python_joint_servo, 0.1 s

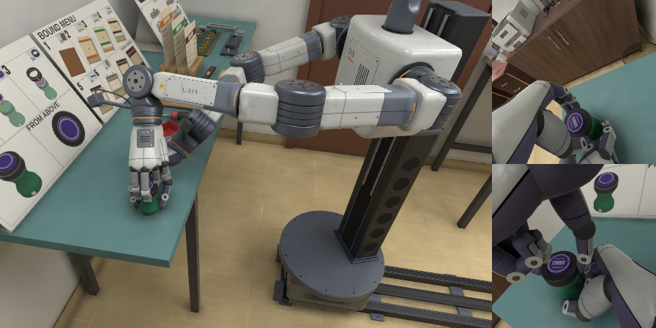R joints 73 -3 -84 55 37 -37 105, 710 207 14, 14 73 -67, 98 -19 -1, 25, tips 14 19 124, 16 73 125, 6 45 63, -10 43 56, -22 42 51. L joints 95 9 -101 42 68 -104 115, 712 213 73, 0 0 -100, -7 -100 0, 45, tips 16 -16 124, 24 -75 125, 6 -76 125, -10 -42 56, -22 -42 51. Torso joints 605. Base. Camera 649 791 599, -21 -75 -63, -97 22 7
right.servo_j([1.279, -0.058, -1.460, 0.964, 0.638, -0.648, 1.840])
right.gripper.move(0.025)
right.move_thumb(0.014, 0.019, 0.124)
right.move_index(0.016, 0.073, 0.125)
right.move_middle(0.006, 0.045, 0.063)
right.move_ring(-0.010, 0.043, 0.056)
right.move_little(-0.022, 0.042, 0.051)
left.servo_j([1.660, 0.165, -1.770, 0.732, 1.187, -1.807, 2.003])
left.gripper.move(0.045)
left.move_thumb(0.016, -0.016, 0.124)
left.move_index(0.024, -0.075, 0.125)
left.move_middle(0.006, -0.076, 0.125)
left.move_ring(-0.010, -0.042, 0.056)
left.move_little(-0.022, -0.042, 0.051)
torso.move(0.605)
base.move(0.000, 0.000, 0.000)

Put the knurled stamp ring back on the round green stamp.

right.servo_j([1.279, -0.060, -1.462, 0.958, 0.638, -0.645, 1.835])
right.gripper.move(0.010)
right.move_thumb(0.010, 0.036, 0.120)
right.move_index(0.018, 0.055, 0.121)
right.move_little(-0.021, 0.041, 0.051)
left.servo_j([1.693, 0.252, -1.817, 0.916, 1.194, -1.709, 1.928])
left.gripper.move(0.030)
left.move_thumb(0.016, -0.033, 0.121)
left.move_index(0.023, -0.066, 0.124)
left.move_middle(0.006, -0.067, 0.123)
left.move_ring(-0.011, -0.042, 0.056)
left.move_little(-0.021, -0.042, 0.051)
torso.move(0.604)
